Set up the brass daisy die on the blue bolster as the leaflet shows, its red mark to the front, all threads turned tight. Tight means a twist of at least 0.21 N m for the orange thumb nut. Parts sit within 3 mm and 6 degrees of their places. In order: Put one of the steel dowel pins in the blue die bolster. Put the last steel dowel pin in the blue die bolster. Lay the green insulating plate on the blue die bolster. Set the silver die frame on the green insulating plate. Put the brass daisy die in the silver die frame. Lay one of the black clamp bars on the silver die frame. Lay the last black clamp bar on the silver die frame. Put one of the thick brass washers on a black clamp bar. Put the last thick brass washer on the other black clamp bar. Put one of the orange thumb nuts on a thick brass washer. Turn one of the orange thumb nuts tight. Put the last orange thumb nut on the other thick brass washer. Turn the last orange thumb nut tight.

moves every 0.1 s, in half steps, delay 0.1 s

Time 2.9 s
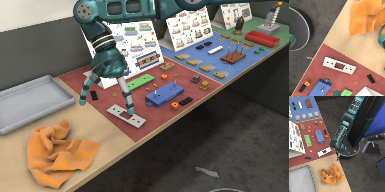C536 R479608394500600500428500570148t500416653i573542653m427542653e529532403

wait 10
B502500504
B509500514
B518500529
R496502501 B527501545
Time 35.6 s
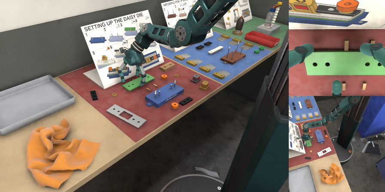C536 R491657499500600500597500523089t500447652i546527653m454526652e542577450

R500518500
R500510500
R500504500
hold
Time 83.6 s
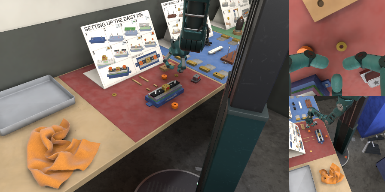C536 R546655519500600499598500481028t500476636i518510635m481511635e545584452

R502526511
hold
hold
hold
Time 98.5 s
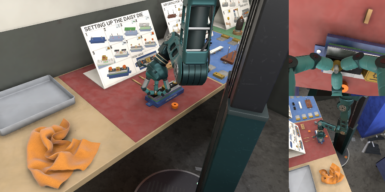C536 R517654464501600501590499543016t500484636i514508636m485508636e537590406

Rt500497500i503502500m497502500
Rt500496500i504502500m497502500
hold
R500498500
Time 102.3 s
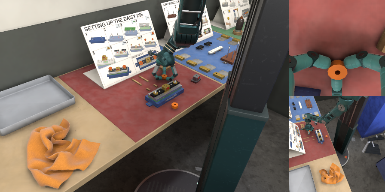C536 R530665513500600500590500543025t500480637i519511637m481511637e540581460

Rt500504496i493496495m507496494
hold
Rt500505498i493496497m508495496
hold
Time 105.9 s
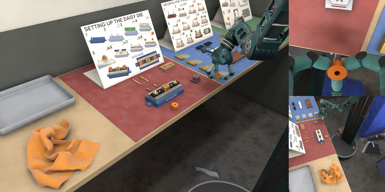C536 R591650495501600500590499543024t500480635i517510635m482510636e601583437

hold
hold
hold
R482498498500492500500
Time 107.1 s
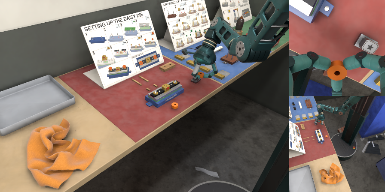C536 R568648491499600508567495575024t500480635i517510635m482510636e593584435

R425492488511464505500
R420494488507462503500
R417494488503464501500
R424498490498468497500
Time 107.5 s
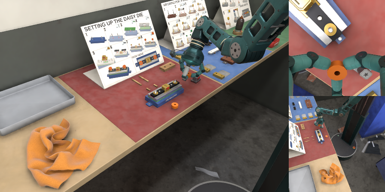C536 R552646488493599513546491589024t500480635i517510635m482510636e587584434

R437504492491472494500
R456510495483480489500
R474512498479490487500
R488508501484496491500
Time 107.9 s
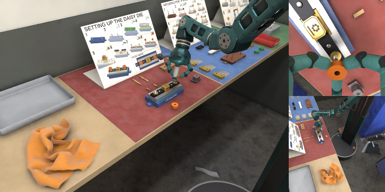C536 R540647486498600505529496596024t500480635i517510635m482510636e578579441

hold
hold
hold
hold
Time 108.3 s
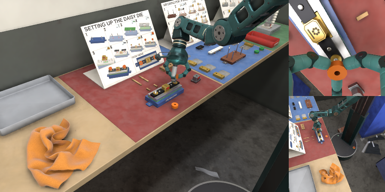C536 R539648486500600500528500596024t500480635i517510635m482510636e574574447

hold
R500502500
R501504497
R502506496
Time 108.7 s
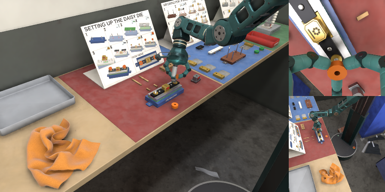C536 R540648486500600500528500596024t500480635i517510635m482510636e574574447

R502508496
R501510497
R500510500
R498510501
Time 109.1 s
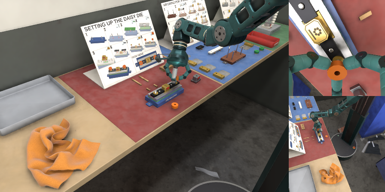C536 R540650486500600500528500596023t500480635i517510635m482510636e574575446

R500512500
R500510500
R500504500
Ri492497496
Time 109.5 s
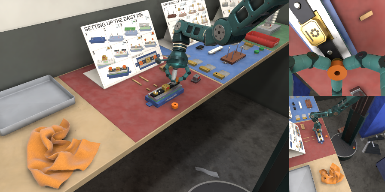C536 R540652486500600500528500596023t500480635i517510635m482510636e574574447

Ri493497496
Ri492497496
R499500498500522500500i492497496
R500500500500560500500i492497496
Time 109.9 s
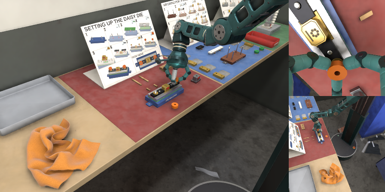C536 R540652486500600500529500596023t500480635i517510635m482510636e574574447

R500500500500590500500i493497496
R501500497501600502500i493497496
R501500497501602502500i493497496
R501500497500602500500i492497496
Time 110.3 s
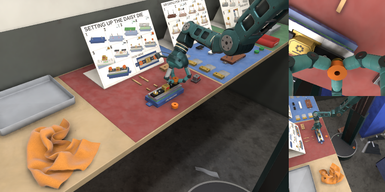C536 R540652486500600500579500561023t500480635i517510635m482510636e580580440

R501500497500580500500t500502499i496499498m504498498
R499500496501542502500t500501500i499500500m501500500
Rt500499500i501500500m499500500
Rt500498500i501500500m499501500
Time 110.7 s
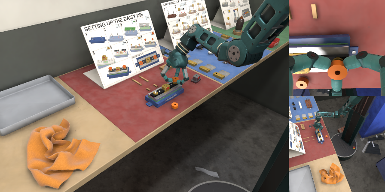C536 R540652486500600500598500521025t500480636i518510636m482511636e585585431

Rt500497499i501501499m498501499
Rt500497499i501501499m497501499
Rt500497500i502501499m497502500
hold
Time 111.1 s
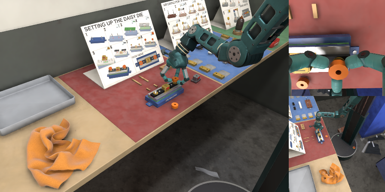C536 R540652486499600500598501520031t500477635i521512635m479512635e585585430

hold
Ri501501500
R501490502i500500501
R501472502
R504466502t500499500
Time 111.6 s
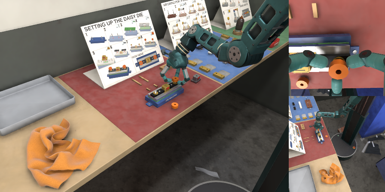C536 R540652486499600500598501521034t500475635i522513635m478513636e585585430

R512480504
R515500504t500499501i501500500
R509514503
R504516509
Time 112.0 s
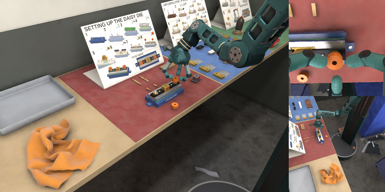C536 R541647486499600500598501521035t500474635i522513636m478513636e586585429

R507510524501496497500
R518508531501494497500
R529508526499492498500t500498503
R536508507499492498500
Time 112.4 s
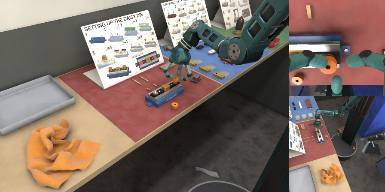C536 R543648490499600500597500523035t500474634i523513636m478513636e585584433

R537510487499492498500t500499503
R525510469501492497500t500499503
R508510461501492497500
R487510463498492497500t500498504
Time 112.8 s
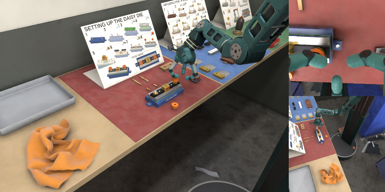C536 R549648490499600501596501528035t500475635i523513636m478513636e588585432

R472510476498490497500
R467510493499490498500t500495505
R467508512501492497500
R477508527501492497500t500492506
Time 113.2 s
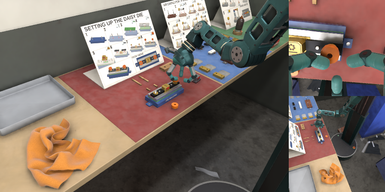C536 R545649485499600500594501534032t500478634i523513636m478513636e586585430

R491508537501492497500t500491506
R510510534499492498500
R525510524499492498500t500492506
R534512508501492497500t500493505
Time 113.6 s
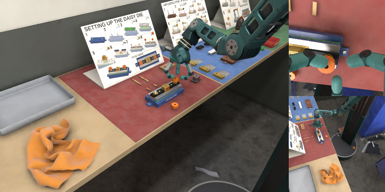C536 R543648490499600500592501539034t500475636i523513636m478513636e584582437

R534514490501492497500
R526514473499492496500t500498503
R509514463499492496500t500499503
R492514462499492496500t500500503
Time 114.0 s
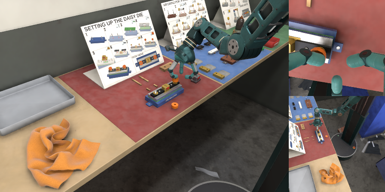C536 R548648491498600500590502544038t500470637i523513636m478513636e586583436

R476514471499492496500t500499504
R468512488499490496500
R467512508499490498500
R476512525499492498500t500493505
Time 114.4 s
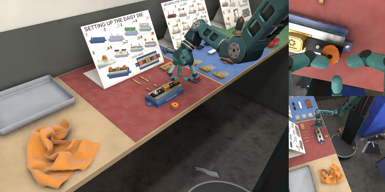C536 R545649486499600500587500549033t500477636i523513636m478513636e585584434

R493510536501492497500t500492505
R509510535501492497500
R524512525501492497500t500493505
R532512508501492497500t500494505
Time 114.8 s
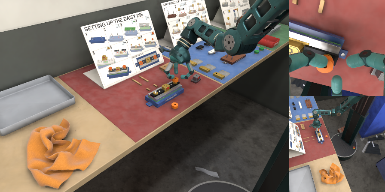C536 R542649491499600500584501554035t500474636i523513636m478513636e582580441

R534514490501492497500
R524514472501492497500t500498504
R511514462501492497500t500499504
R492514462499492496500t500499504
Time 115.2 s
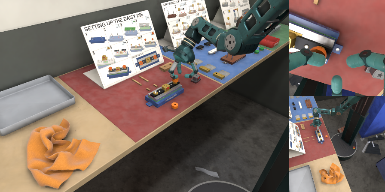C536 R547648492498600500581501558037t500471637i523513636m478513636e584581440

R475514473499492496500
R467514491499490496500
R466512510499490498500t500493505
R473512518t500492505
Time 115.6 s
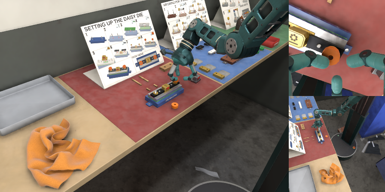C536 R544649487499600500578501563033t500477636i523513636m478513636e583581438

Rt500491505
hold
Rt500491506
Rt500490506
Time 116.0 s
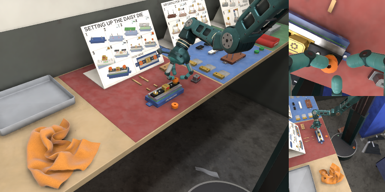C536 R541649489499600499576501565034t500476635i523513636m478513636e580579442

R497510507501498497500
R502510521501494497500t500490506
R512512528501492497500t500490506
R524512525503492498500
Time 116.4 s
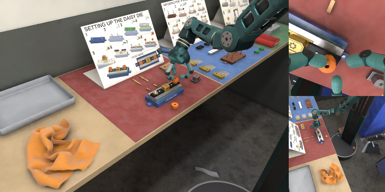C536 R541649490499600499575501566036t500474636i523513636m478513636e580578444

R533514509502494496500t500496505
R534516490501494497500t500499504
R529518471499492496500t500502503
R516518458499490496500t500503502
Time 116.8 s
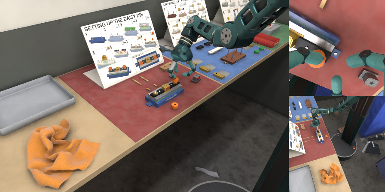C536 R545648494498600500571501570040t500467638i523513636m478513636e581577446

R495516460501490494500t500502503
R476514471499490496500t500500503
R467512491501492497500
R466512510501492497500t500494504
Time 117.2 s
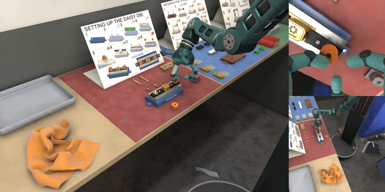C536 R545649488499600500567501575033t500477635i523513636m478513636e581580441

R476510525501492497500
R490510535502492499500t500493505
R509510535502492499500t500493505
R524510525502492499500t500494505
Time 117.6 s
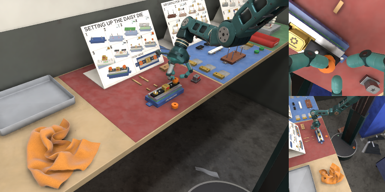C536 R541649491500600499563501578034t500476635i523513636m478513636e578575448

R533512507501492497500
R534514487501492497500
R526514473501492497500
R511514462501492497500t500499503
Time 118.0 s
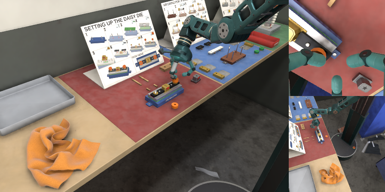C536 R545649494499600500558501582037t500472637i523513636m478513636e579574449

R491514465501492497500
R475512473501492497500
R466512489501490497500
R465510509501490497500t500493504
